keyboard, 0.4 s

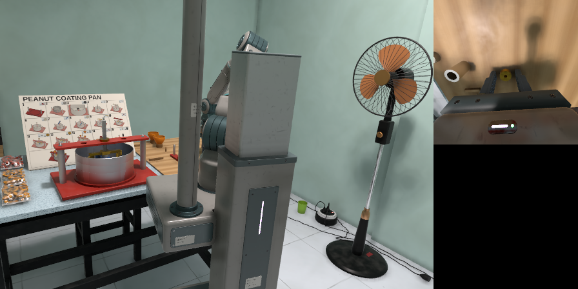R -15 465 1380, 0 100 1, -58 0 82, 42. Base. Camera 489, 2 29 96, 100 -7 0

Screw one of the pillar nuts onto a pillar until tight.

> x42
